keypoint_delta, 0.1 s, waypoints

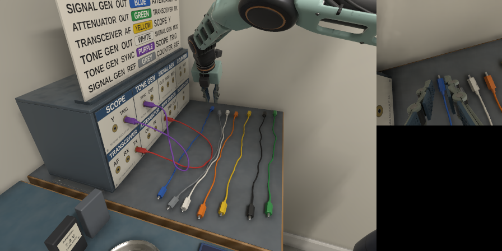R 86 375 843, 17 86 47, 94 0 -34, 22. Camera 440, -1 51 86, 100 3 0

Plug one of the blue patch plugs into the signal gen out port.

R499528501503501498495501502
